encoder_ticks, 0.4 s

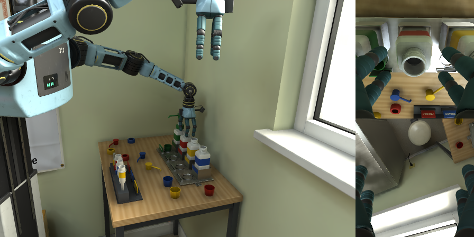R joints 123 -6 -131 16 -40 111 109, 577 -114 600, 0 0 -100, 0 100 0, 112, tips 19 -66 131, 19 66 131, -19 66 131, -19 -66 131. L joints 75 53 -104 46 -78 65 -74, 522 503 157, -1 0 -100, 41 -91 0, 66, tips 19 41 131, 19 -41 131, -19 -41 131, -19 41 131. Torso joints 870. Base. Camera 553 -787 642, -6 95 -31, 100 7 4
3450,1983,556,2229,1596,3313,3287,112,19,-66,131,19,66,131,-19,66,131,-19,-66,131,2901,2647,862,2575,1162,2790,1207,66,19,41,131,19,-41,131,-19,-41,131,-19,41,131,870,0,0,2048

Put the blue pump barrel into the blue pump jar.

3452,1987,570,2237,1584,3312,3291,112,19,-66,131,19,66,131,-19,66,131,-19,-66,131,2899,2646,865,2573,1161,2791,1205,66,19,41,131,19,-41,131,-19,-41,131,-19,42,131,873,0,0,2048
